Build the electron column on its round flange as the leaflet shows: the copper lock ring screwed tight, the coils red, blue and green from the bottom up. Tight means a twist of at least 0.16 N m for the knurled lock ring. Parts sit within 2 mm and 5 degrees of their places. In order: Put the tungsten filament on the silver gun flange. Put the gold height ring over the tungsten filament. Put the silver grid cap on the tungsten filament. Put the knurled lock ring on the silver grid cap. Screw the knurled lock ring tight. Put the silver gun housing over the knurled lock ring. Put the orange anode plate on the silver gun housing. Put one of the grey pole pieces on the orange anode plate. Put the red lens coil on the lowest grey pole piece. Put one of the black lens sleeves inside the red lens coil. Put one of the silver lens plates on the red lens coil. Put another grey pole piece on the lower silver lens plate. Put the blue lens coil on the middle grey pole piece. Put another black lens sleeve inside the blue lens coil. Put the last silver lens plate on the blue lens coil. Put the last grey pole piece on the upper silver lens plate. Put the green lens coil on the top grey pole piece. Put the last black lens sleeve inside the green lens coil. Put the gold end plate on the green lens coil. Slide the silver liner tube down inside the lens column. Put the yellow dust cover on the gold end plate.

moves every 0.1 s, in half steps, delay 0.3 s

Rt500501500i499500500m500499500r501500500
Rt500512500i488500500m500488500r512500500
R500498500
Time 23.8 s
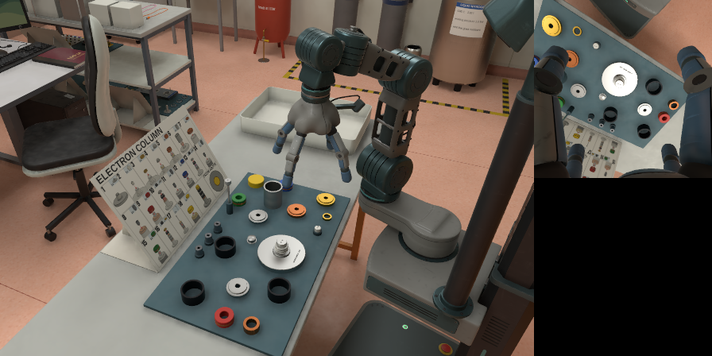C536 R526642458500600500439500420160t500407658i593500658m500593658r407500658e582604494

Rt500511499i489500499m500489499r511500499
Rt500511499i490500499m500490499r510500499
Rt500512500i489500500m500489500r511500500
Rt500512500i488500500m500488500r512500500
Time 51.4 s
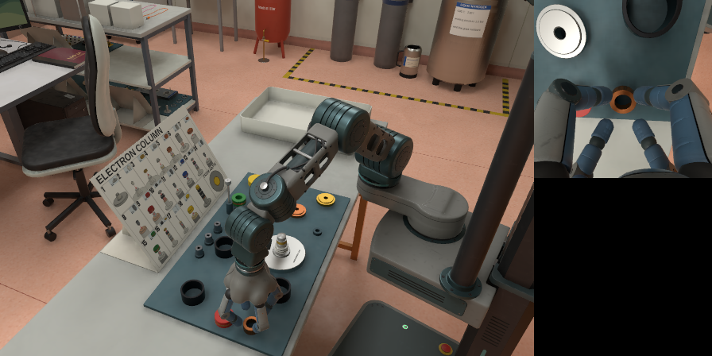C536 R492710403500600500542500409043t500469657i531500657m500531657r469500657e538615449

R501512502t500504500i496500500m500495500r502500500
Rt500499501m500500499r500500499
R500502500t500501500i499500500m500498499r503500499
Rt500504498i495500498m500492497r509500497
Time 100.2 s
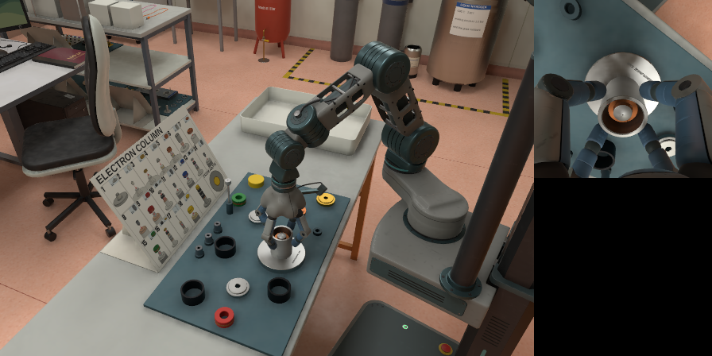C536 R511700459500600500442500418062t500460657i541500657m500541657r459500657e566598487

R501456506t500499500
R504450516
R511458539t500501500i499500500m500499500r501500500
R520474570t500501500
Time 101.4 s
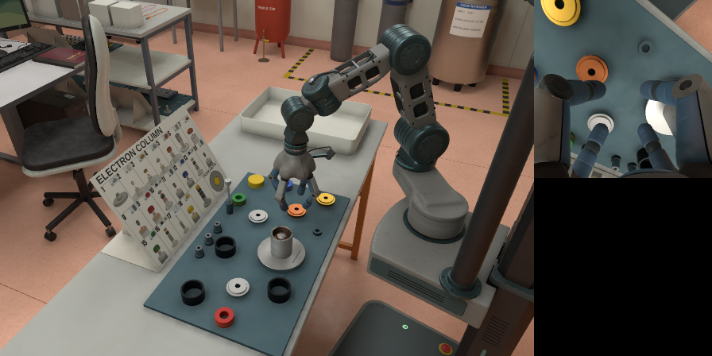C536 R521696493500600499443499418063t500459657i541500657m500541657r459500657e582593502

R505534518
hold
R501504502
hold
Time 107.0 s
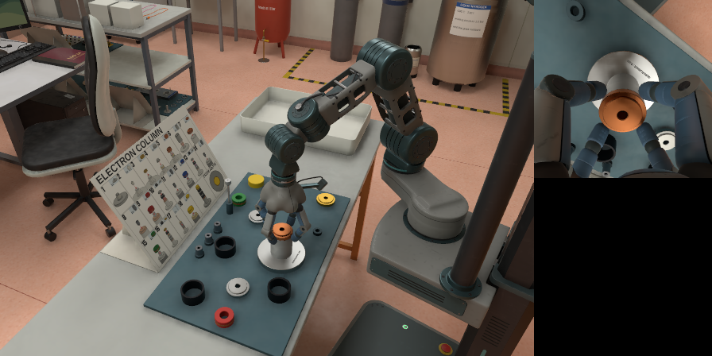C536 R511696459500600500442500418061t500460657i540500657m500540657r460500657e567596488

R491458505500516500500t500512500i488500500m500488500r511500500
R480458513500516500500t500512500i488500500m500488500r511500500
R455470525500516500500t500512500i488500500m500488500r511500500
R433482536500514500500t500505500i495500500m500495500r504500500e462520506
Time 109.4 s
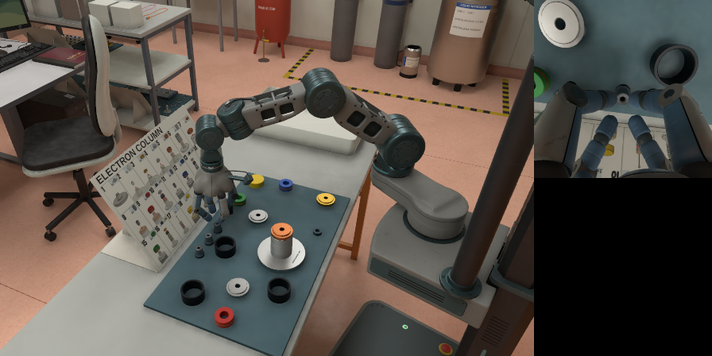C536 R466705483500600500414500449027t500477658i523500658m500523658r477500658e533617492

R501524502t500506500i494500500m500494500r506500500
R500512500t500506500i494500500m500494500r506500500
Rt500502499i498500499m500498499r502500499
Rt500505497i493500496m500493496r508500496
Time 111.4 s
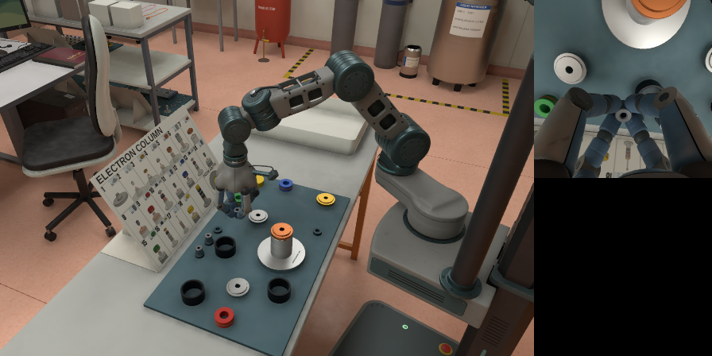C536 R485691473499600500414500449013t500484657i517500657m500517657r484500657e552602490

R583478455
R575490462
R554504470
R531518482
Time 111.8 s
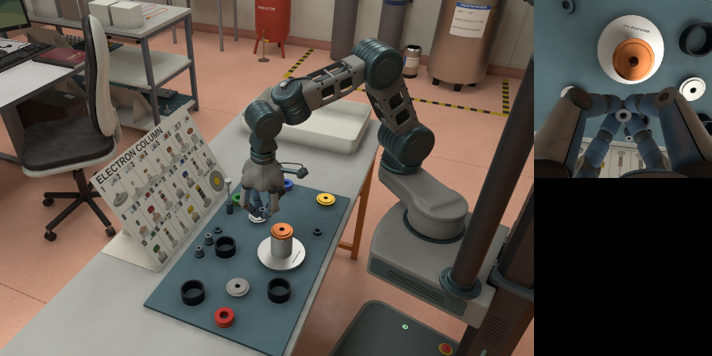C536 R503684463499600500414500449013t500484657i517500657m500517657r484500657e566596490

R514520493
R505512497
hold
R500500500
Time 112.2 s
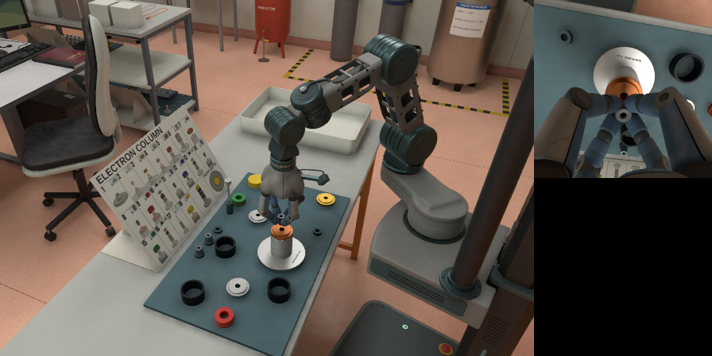C536 R511686459500600501414500449013t500484657i517500657m500517657r484500657e570595490

hold
R500502500
R500508500
R500518500
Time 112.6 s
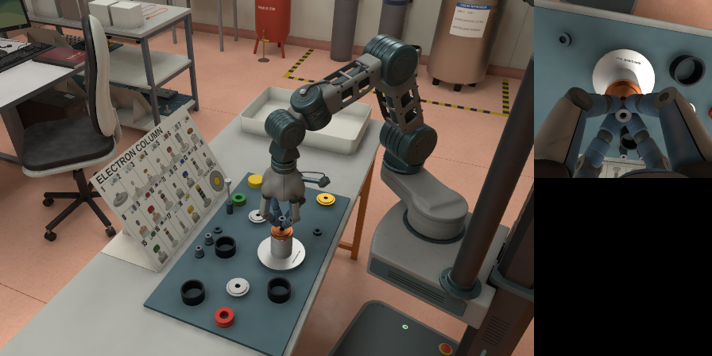C536 R511687459500600500414500449013t500484657i517500657m500517657r484500657e570595490

R501520502
R501518502
hold
hold
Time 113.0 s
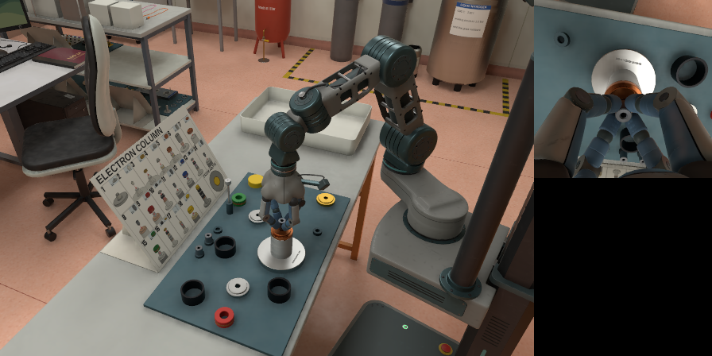C536 R511690459500600500414501449013t500484657i517500657m500517657r484500657e569595489

R500502500
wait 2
Rt500504498i493500496m500493496r508500496
Rt500501500i501500500m500501500r501500500
Rt500498500i502500500m500502500r498500500
Rt500496500i504500500m500504500r496500500
Rt500489500i510500500m500510500r488500500
Rt500483500i516500500m500516500r482500500
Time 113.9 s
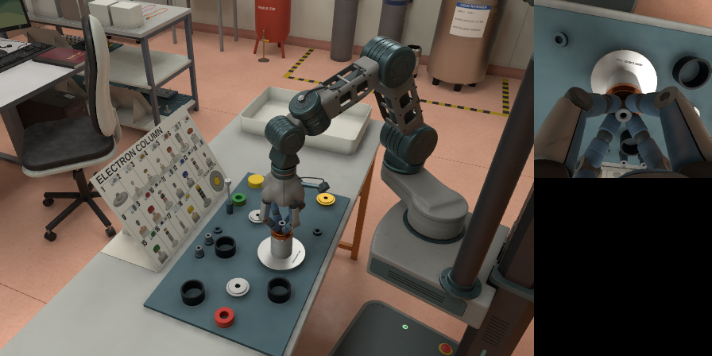C536 R511691459500600500414500449016t500483657i519500657m500519657r483500658e569595489

Rt500487500i513500500m500513500r486500500
hold
hold
hold
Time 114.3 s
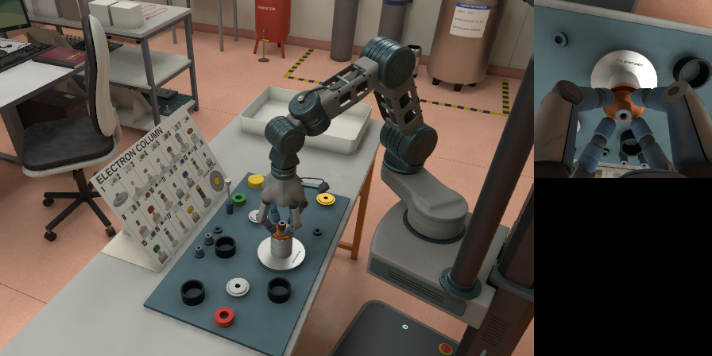C536 R511691459500600500414500449045t500467657i532500657m500532657r468500658e569595489

R500490500
R500474500
R497460495
R492450488
R482456473
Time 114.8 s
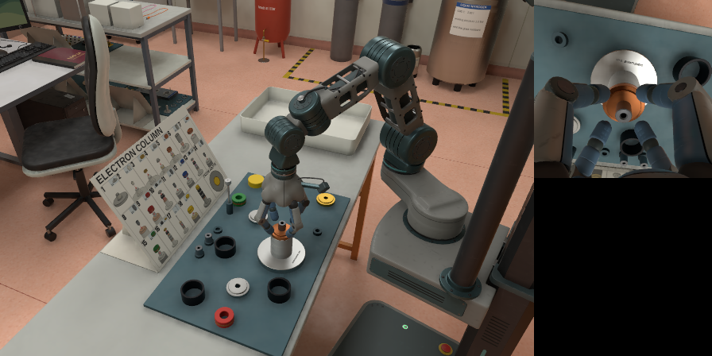C536 R511690459500600500414500449050t500466657i535500657m500535657r465500657e570595489

R467472449
R454496432
R446512420
R444524416
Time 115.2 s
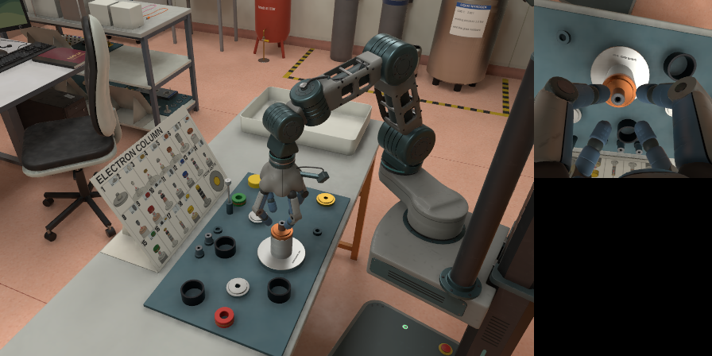C536 R508680455500600500414500449050t500466657i535500657m500535657r465500657e567595487

R446532417e437542442
R447538419e437544438
R448542421
R446546420
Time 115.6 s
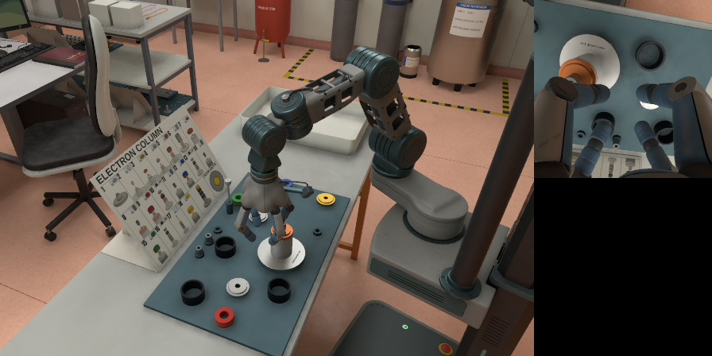C536 R497683439501600501414501449050t500466657i535500657m500535657r465500657e553601475

R448550421
R452552428
R455554433
R464550447
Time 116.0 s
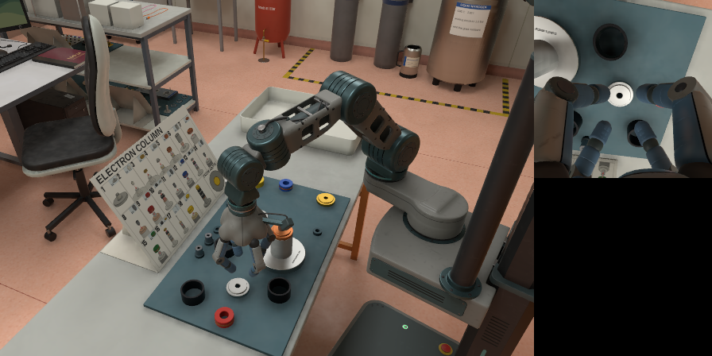C536 R486692422501600501414501449050t500466657i535500657m500535657r465500657e540610462

R477542464
R489528483
R495512496
hold
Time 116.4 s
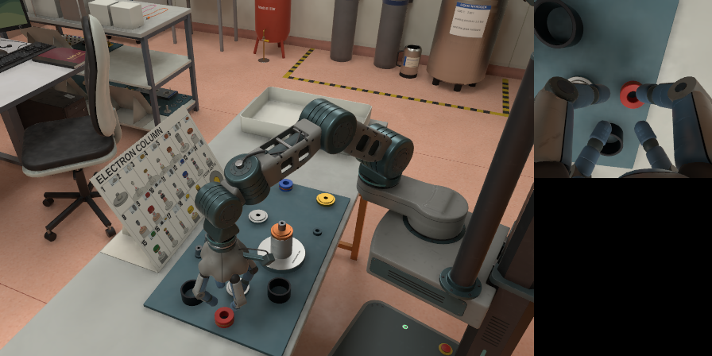C536 R477703409501600501414501449050t500466657i535500657m500535657r465500657e531619451

hold
hold
R499514498
R499528498
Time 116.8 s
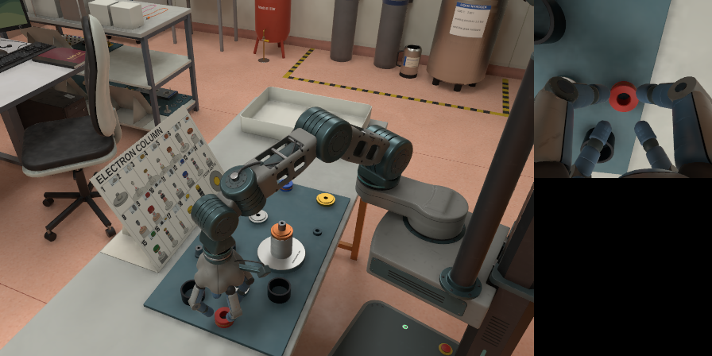C536 R476705408500600500414501449050t500466657i535500657m500535657r465500657e531620451

R500536500
R500536500t500504500i496500500m500496500r505500500e498522501
R500532500e498522501
R500524500t500504500i496500500m500496500r505500500e496510497
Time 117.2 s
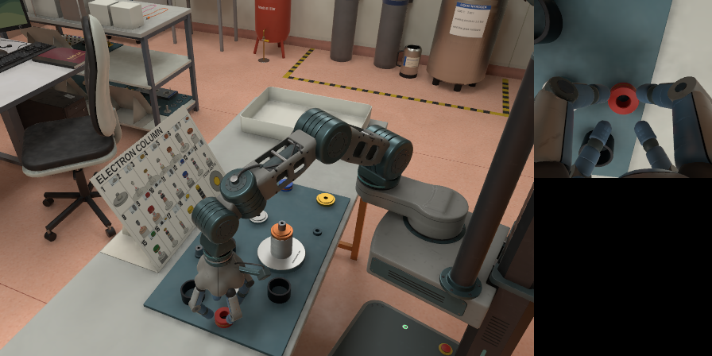C536 R476709408500600500414501449050t500466657i535500657m500535657r465500657e530622450

R500512500t500504500i496500500m500496500r505500500e500500500
Rt500499500i496500500m500496500r505500500e500500500
Ri501500500m500499500r500500499
Rt500504499i494500498m500494498r507500497
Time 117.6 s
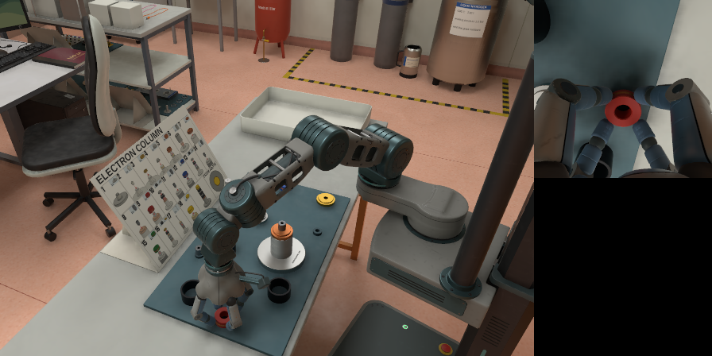C536 R476715408500600500414501449042t500470657i531500657m500531657r470500658e529625450

Rt500510497i487500495m500487495r514500494
Rt500513495i481500492m500482492r520500492
hold
R500492500
R500478500t500510496
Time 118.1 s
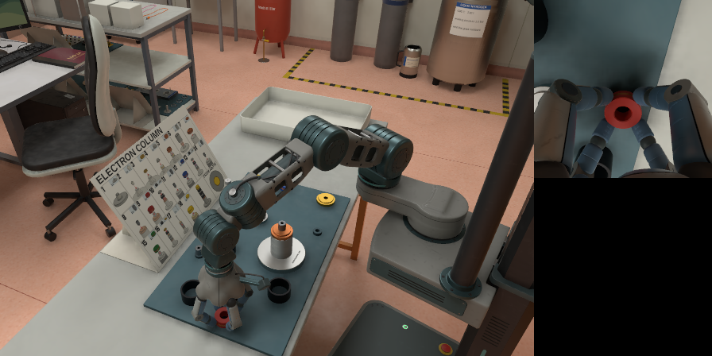C536 R476715408500600500414500449038t500471657i529500657m500529657r472500657e529625450

R505460506
R512444519
R524434537
R537432555
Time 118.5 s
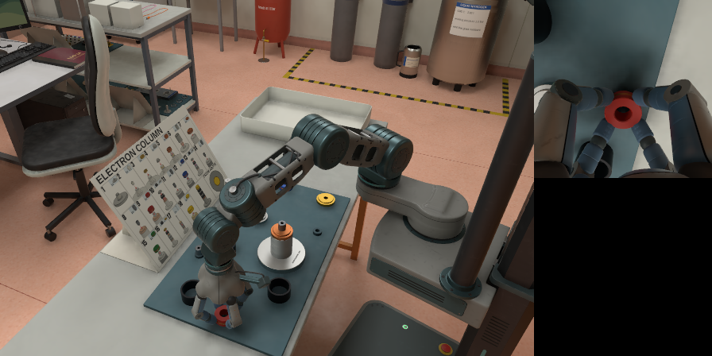C536 R476711408500600500414500449038t500471657i529500657m500529657r472500657e530622451

R545436567
R548440572
R550446576
R553450576
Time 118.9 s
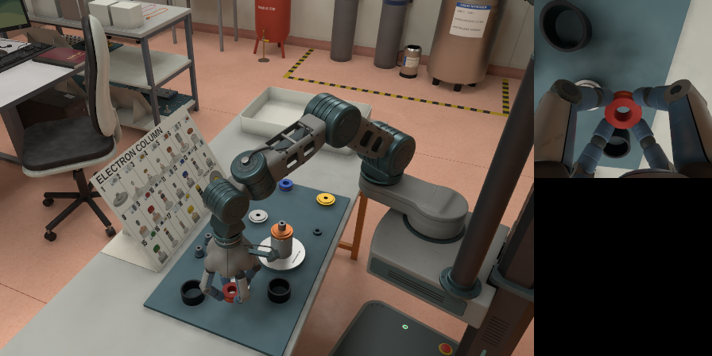C536 R483698418500600500414500449038t500471657i529500657m500529657r472500657e539612460

R553452578e562464565
R553456578
R554460583
R554466583
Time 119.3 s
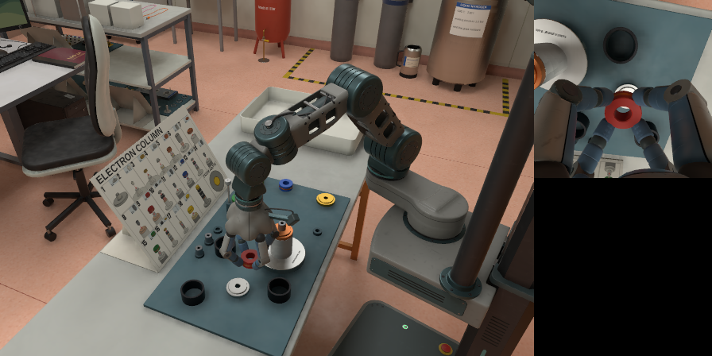C536 R494687434499600500414499449038t500471657i529500657m500528657r472500657e551602474

R554474578
R548486572
R536500553
R521516532
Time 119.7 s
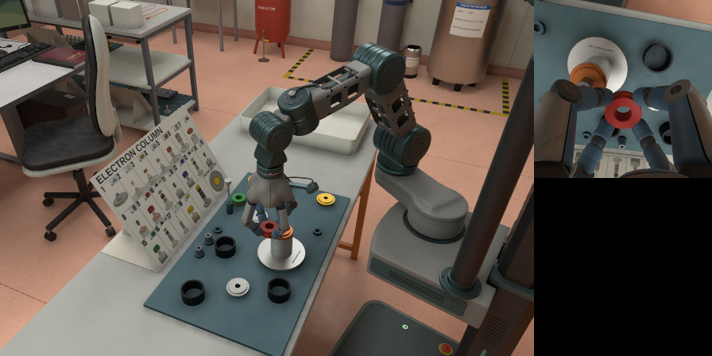C536 R505680451500600500414500449038t500471657i529500657m500528657r472500657e566596486

R509518513
R503512505
hold
hold
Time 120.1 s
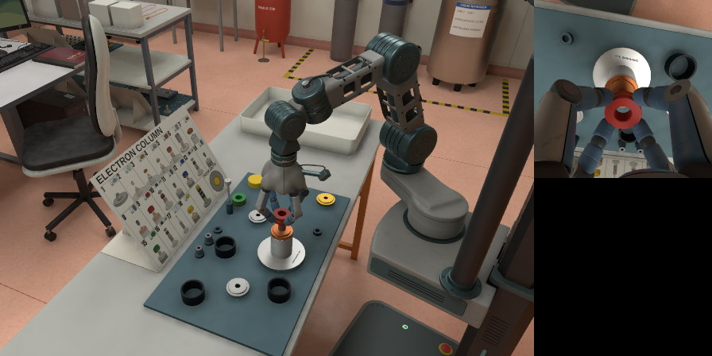C536 R511682459500600500414500449038t500471657i529500657m500528657r472500657e571594490

hold
R499508498i483501493r518501492
R499518498i483501493r518501492
R500526500i483501493r518501492
R500528500i483501493r518501492
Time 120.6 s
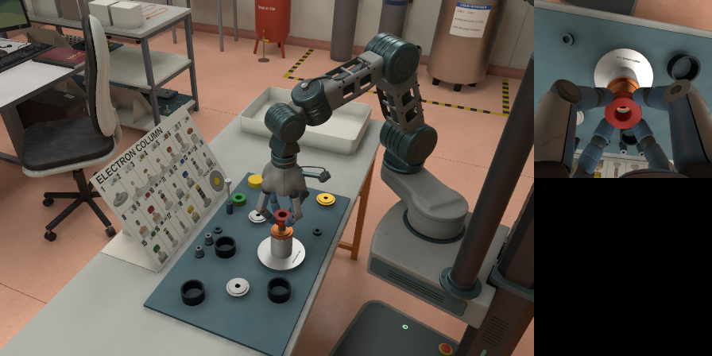C536 R511683459500600500414500449038t500471657i529500657m500528657r472500657e571594490

R500526500i483501493r518501492
R500520500i483502493r518502492
Ri483502493r518502492
Ri483502493r518502492
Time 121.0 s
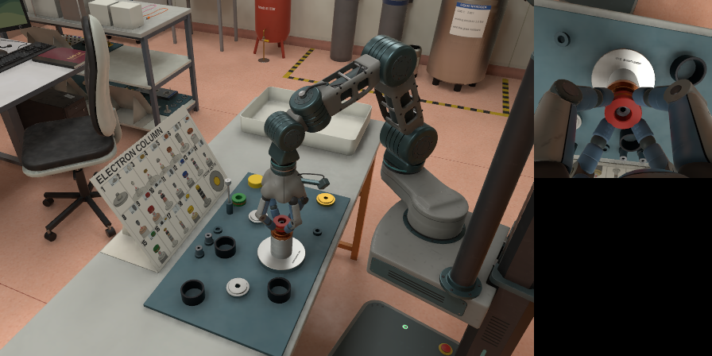C536 R511689459501600500414501449038t500471657i529500657m500528657r472500657e569595489

Ri483502493r518502492
Ri483502493r518502492
Ri483502493r518502492
R500502500t500505498i491501497m500491497r509501496
Rt500499500i501500500m500499500r501500500
R500500500t500498500i502500500m500502500r498500500
Rt500496500i504500500m500504500r496500500
Rt500490500i510500500m500511500r488500500
Rt500490500i510500500m500511500
Ri507500500m500507500
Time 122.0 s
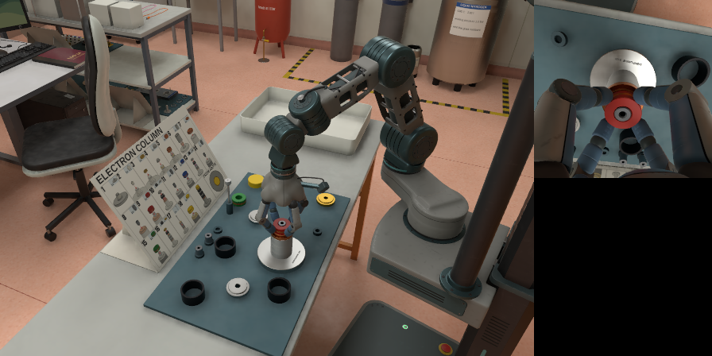C536 R511690459500600500414500449042t500469657i531500657m500530657r470500657e569595489

Rt500498501m500503500r497500500
R500492500
R500476500
R501458497
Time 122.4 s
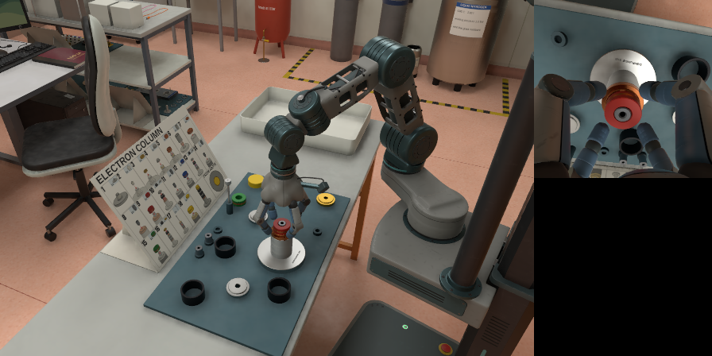C536 R511690459500600500414500449062t500459657i541500657m500540657r459500658e569595489

R501446493
R499454476
R498472452500500500500
R496498430
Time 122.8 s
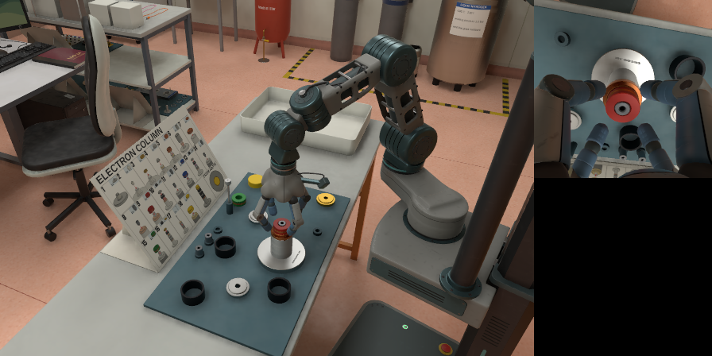C536 R511684458500600500414500449063t500459658i541500657m500541657r459500658e571594490

R497524414
R496546410e462524448
R497560414e463534445
R497568428e465534448
